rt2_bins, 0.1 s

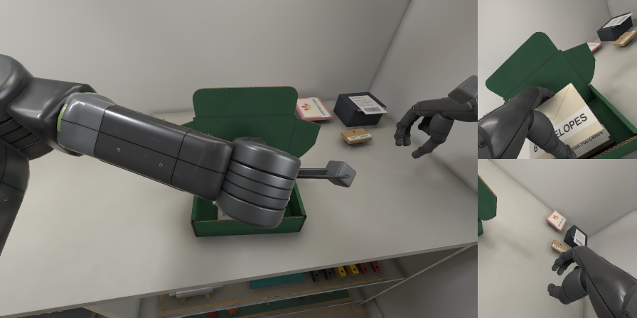R 497 -376 972, -5 0 -100, 99 10 -5, 25, tips 15 27 124, 24 67 125, 6 66 126, -10 40 66, -21 39 60. L 435 -30 944, 22 1 -97, -97 -4 -22, 96, tips 15 17 121, 21 -108 122, 4 -105 125, -13 -105 122, -28 -102 103. Base. Head 0 36. Camera 158 -4 1274, 71 0 -71, 0 -100 0

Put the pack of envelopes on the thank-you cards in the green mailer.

0 128 128 128 128 128 128 188 128 128 128 128 128 128 128 128 128 128 128 128 128 128 128 128 128 128 128 128 128 7 128 128 128 128 128 128 128 128 128 128 128 128 128 128 128 128 128 128 128 128
